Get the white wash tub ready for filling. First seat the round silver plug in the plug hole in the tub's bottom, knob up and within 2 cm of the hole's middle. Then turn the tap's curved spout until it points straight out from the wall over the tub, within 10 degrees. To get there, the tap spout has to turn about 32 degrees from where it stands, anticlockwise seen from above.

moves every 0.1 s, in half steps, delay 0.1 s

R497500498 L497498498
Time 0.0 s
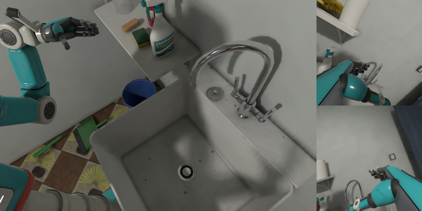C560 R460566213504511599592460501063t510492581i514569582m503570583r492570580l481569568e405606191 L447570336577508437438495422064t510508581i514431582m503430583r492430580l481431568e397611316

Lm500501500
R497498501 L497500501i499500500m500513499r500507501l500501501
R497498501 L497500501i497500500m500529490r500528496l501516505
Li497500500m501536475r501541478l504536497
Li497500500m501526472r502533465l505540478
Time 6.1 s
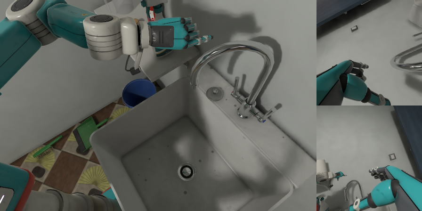C560 R460566213504511599592460501063t510492581i514569582m503570583r492570580l481569568e405606191 L506569325559546567420522556047t510508581i510431582m504471549r493474544l485475540e425560340

E499432
E498408
E498403
E499420
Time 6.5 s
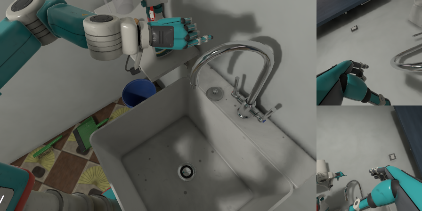C560 R460566213504511599592460501063t510492581i514569582m503570583r492570580l481569568e405606191 L506569325559546567420522556047t510508581i510431582m504471549r493474544l485475540e425560340

E499451
hold
hold
hold
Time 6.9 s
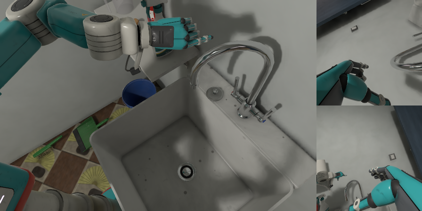C560 R460566213504511599592460501063t510492581i514569582m503570583r492570580l481569568e405606191 L506569325559546567420522556047t510508581i510431582m504471549r493474544l485475540e425560340

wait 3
R497500498
R497504498e503504499 L497502498e504506497
R497510498e502510497 L497510498e504514497
R497518498e499518493 L497518498e505524498
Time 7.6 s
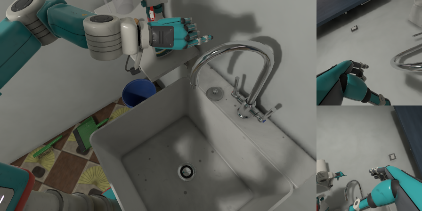C560 R460567213504511599592460501063t510492581i514569582m503570583r492570580l481569568e405607191 L506569325559546567420522556047t510508581i510431582m504471549r493474544l485475540e425562340

R497526498e499524493 L497524498e505530498
R497532498e499532493 L497532498e505538498
R497538498e501538494 L497538498e505544498
R497546498e500542496 L497544498e505548498
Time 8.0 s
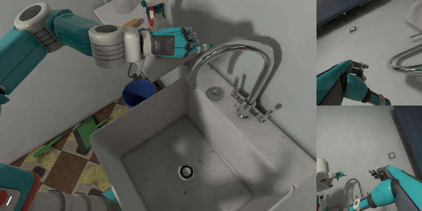C560 R460573213504511599592460501063t510492581i514569582m503570583r492570580l481569568e404614190 L506576325559546567420522556047t510508581i510431582m504471549r493474544l485475540e425569340

R497552498e497544498 L497550498e504550497
R496552500e496544500 L496550500e503548499
R496544500e501542498 L496544500e504544497
R497542498e502542497 L497542498e505544498
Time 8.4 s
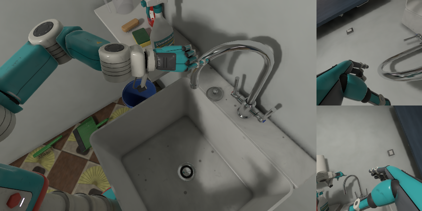C560 R460584213504511599592460501063t510492581i514569582m503570583r492570580l481569568e403623189 L506587325559546567420522556047t510508581i510431582m504471549r493474544l485475540e425579340

R498542499e502542497 L499542497e506546497
R498542499e502542497 L498540499e505546498
R497542498e502542497 L497542498e505546498
R497542498e501542498 L497542498e505546498
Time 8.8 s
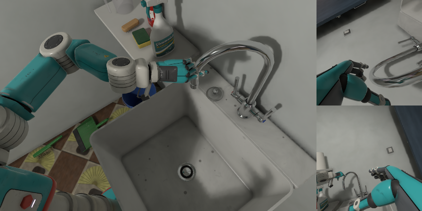C560 R460594213504511599592460501063t510492581i514569582m503570583r492570580l481569568e403632188 L506596325559546567420522556047t510508581i510431582m504471549r493474544l485475540e426589340

R497540498e503540499 L497540498e505544498
R497540498e504540497 L497538498e505542498
R497538498e505540496 L497538498e505544498
R498542499e504542497 L497542498e505546498
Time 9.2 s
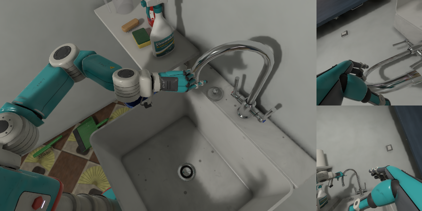C560 R460602213504511599592460501063t510492581i514569582m503570583r492570580l481569568e403641188 L506605325559546567420522556047t510508581i510431582m504471549r493474544l485475540e426598341

R498542499e504542497 L496542500e505544498
R496540500e502542497 L497538501e505544498
R496542500e501542498 L498540499e505544498
R497542498e503542499 L497542498e505544498
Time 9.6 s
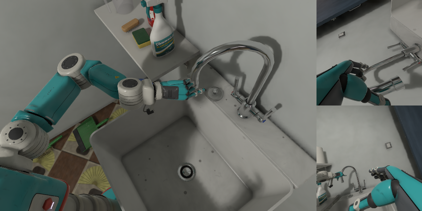C560 R460611213504511599592460501063t510492581i514569582m503570583r492570580l481569568e402650187 L506614325559546567420522556047t510508581i510431582m504471549r493474544l485475540e426607341

R497540498e504542497 L497540498e505544498
R497538498e505542496 L497538498e505544498
R498542499e504542497 L497540498e505546498
R498542499e504542497 L498540499502500501500e505544498
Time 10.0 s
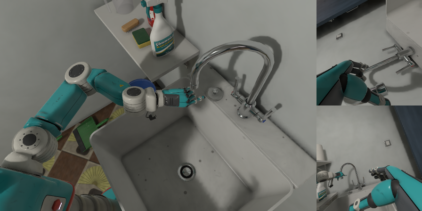C560 R460620213504511599592460501063t510492581i514569582m503570583r492570580l481569568e403660187 L506623325559546567420522556047t510508581i510431582m504471549r493474544l485475540e426616341

R498542499e504542497 L498542499e505544498
R497542498e503542499 L497542498e505544498
R496540500e503540499 L497540498e503542499
R496540500e502540497 L497538498e504542500
